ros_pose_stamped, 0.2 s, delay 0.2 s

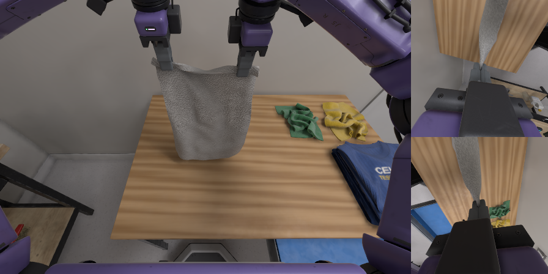R 516 -91 1265, 20 0 -98, 98 0 20, 5. L 516 93 1282, 20 0 -98, -98 -1 -20, 5. Base. Head 0 52. Camera 135 1 1487, 61 0 -79, 0 -100 0
right_pose: {position: {x: 0.5162, y: -0.0907, z: 1.2646}, orientation: {x: 0.704, y: 0.704, z: 0.069, w: 0.071}}
right_gripper: {position: 0.0047}
left_pose: {position: {x: 0.5163, y: 0.0932, z: 1.2815}, orientation: {x: -0.706, y: 0.701, z: -0.070, w: 0.070}}
left_gripper: {position: 0.0046}
base: {forward: 0.0000, left: 0.0000, turn_left: 0.000}
head: {pan: 0.000, tilt: 0.905}

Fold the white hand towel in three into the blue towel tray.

right_pose: {position: {x: 0.5086, y: -0.0914, z: 1.2682}, orientation: {x: 0.705, y: 0.702, z: 0.073, w: 0.074}}
right_gripper: {position: 0.0000}
left_pose: {position: {x: 0.5089, y: 0.0922, z: 1.2853}, orientation: {x: -0.704, y: 0.702, z: -0.073, w: 0.073}}
left_gripper: {position: 0.0000}
base: {forward: 0.0074, left: 0.0000, turn_left: -0.002}
